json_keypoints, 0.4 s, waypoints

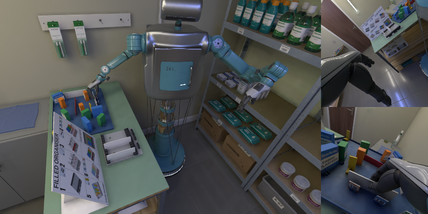R -68 -554 53, 35 2 -94, 25 -97 7, 0, tips 15 41 124, 21 54 125, 5 55 125. L 400 329 302, 0 0 -100, -42 91 0, 96, tips 15 12 123, 21 -106 124, 4 -106 125. Base. Camera 1044 -264 857, -76 15 -63, 14 99 6
{"right": {"points": [-110.7, -556.5, 165.2, -70.9, -543.9, 52.3, -65.9, -563.2, 53.6], "thumb": [15.0, 41.1, 124.1], "index": [21.0, 53.5, 125.4], "middle": [4.6, 55.3, 125.1]}, "left": {"points": [399.9, 329.4, 421.9, 375.5, 381.9, 301.8, 424.6, 276.8, 302.0], "thumb": [15.2, 12.0, 123.1], "index": [21.2, -105.7, 124.2], "middle": [4.1, -106.2, 125.3]}, "base": [0.0, 0.0, 0.000]}

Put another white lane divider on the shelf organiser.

{"right": {"points": [-110.7, -556.6, 171.8, -70.9, -543.9, 58.8, -65.9, -563.3, 60.2], "thumb": [17.0, 54.6, 118.9], "index": [20.1, 44.0, 121.7], "middle": [4.8, 49.8, 123.2]}, "left": {"thumb": [15.1, 11.9, 123.1], "index": [21.2, -105.6, 124.3], "middle": [4.1, -106.1, 125.3]}}
